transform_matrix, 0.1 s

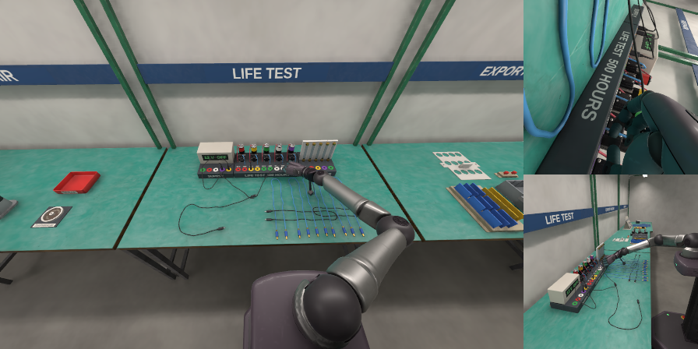R 743 -36 55, 90 2 -43, 0 100 4, 1, tips 13 36 105, 18 60 110, 6 45 62, -11 43 56, -22 42 51. Base. Camera 22 150 785, 67 -2 -74, -3 -100 0
matrix: -0.433 0.004 0.901 0.743 0.042 0.999 0.015 -0.036 -0.900 0.044 -0.433 0.055; gripper: 0.001; thumb: 0.013 0.036 0.105; index: 0.018 0.060 0.110; middle: 0.006 0.045 0.062; ring: -0.011 0.043 0.056; little: -0.022 0.042 0.051
base: 0.000 0.000 0.000

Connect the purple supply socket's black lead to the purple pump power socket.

matrix: -0.431 0.004 0.902 0.743 0.040 0.999 0.015 -0.035 -0.901 0.043 -0.431 0.055; gripper: 0.011; thumb: 0.015 0.027 0.105; index: 0.017 0.068 0.108; middle: 0.006 0.044 0.067; ring: -0.011 0.041 0.059; little: -0.021 0.040 0.053
base: 0.000 0.000 0.001
